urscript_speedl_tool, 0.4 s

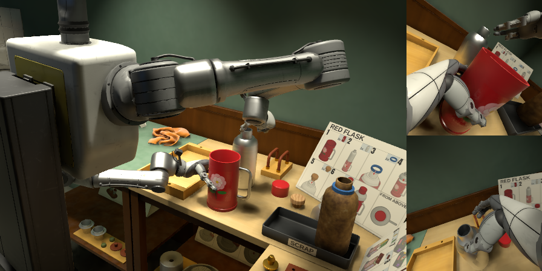R 203 482 1268, -33 68 66, 90 0 44, 78, tips 11 5 134, 25 100 136, 7 98 135, -10 43 71. L 93 651 1158, 82 34 -46, -49 0 -87, 104, tips 9 11 132, 25 -110 134, 7 -110 136, -11 -109 132. Base. Camera 752, 1 38 92, 100 -3 0

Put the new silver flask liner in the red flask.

speedl(in_tool([0.000, -0.001, 0.086, 0.00, 0.00, 0.00]), a=5) # right
rq_move(135) # right
set_thumb([0.005, 0.033, 0.000]) # right
set_index([0.000, -0.033, 0.001]) # right
set_middle([0.000, -0.035, 0.000]) # right
set_ring([0.000, 0.000, 0.000]) # right
speedl(in_tool([0.000, 0.000, 0.000, 0.00, 0.00, 0.00]), a=5) # left
rq_move(32) # left
set_thumb([0.000, 0.000, 0.000]) # left
set_index([0.000, 0.000, 0.000]) # left
set_middle([0.000, 0.000, 0.000]) # left
set_ring([0.000, 0.000, 0.000]) # left
set_base([0.000, 0.000, 0.000])
